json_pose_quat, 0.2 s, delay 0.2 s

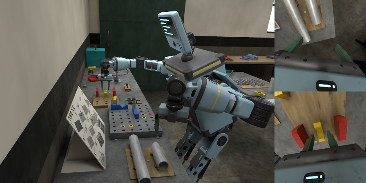R 521 -551 81, -1 0 -100, 99 -13 -1, 42. L 392 466 214, 0 0 -100, -82 57 0, 110. Base. Camera 742 1139 649, -27 -91 -33, -96 27 4
{"right": {"position": [0.521, -0.551, 0.081], "rotation": [0.002, -0.750, -0.661, 0.004], "gripper": 0.042}, "left": {"position": [0.392, 0.466, 0.214], "rotation": [0.001, 0.466, -0.885, -0.001], "gripper": 0.110}, "base": [0.000, 0.000, 0.000]}

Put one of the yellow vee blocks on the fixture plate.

{"right": {"position": [0.519, -0.550, 0.063], "rotation": [0.001, -0.750, -0.661, 0.000]}}
